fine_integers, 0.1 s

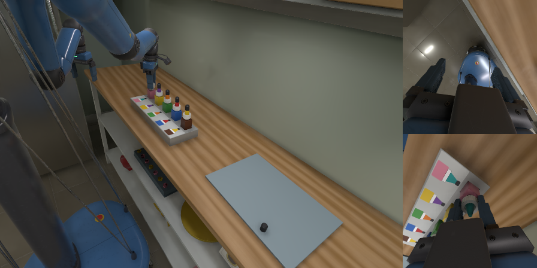R 480 237 110, 0 0 -100, 69 73 0, 33. L 226 449 116, 3 4 -100, 66 -75 -1, 94. Base. Camera 9 -704 555, 55 61 -57, 78 -61 10
48048,23651,10973,11644,29167,35,3252,22606,44906,11575,-29194,-10922,-567,9400,0,0,0

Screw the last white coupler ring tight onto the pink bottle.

48042,23568,10751,17894,25801,32,2745,22666,44905,11574,-29190,-10920,-561,9400,0,10,1
